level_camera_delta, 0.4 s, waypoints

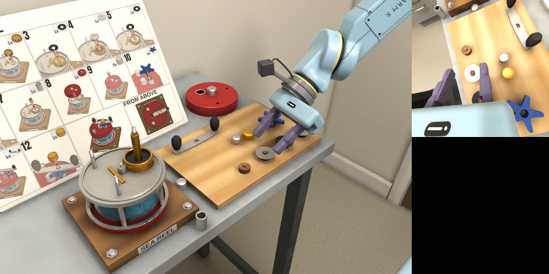R 100 389 543, -68 62 -39, -51 -1 86, 48. Camera 449, -1 59 81, 100 1 0

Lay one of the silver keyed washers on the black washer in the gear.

R501524498
